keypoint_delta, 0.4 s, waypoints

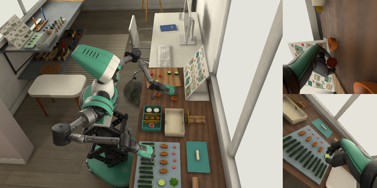R -49 1158 694, 0 100 0, 100 1 8, 13, tips 15 33 125, 24 61 125, 6 61 125, -10 40 66, -21 39 59. L 181 1328 1402, 47 61 63, -80 0 59, 23, tips 15 -20 124, 15 -72 125, 6 -43 70, -10 -40 61, -21 -40 55. Base. Camera 2214, -5 69 72, 100 7 0

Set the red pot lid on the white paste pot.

R500500500495499499504500500t500500500i500500500m500500500r500500500l500500500 L504489505503514482481514498t501489498i501511498m500500495r500499496l500499497 B500501500
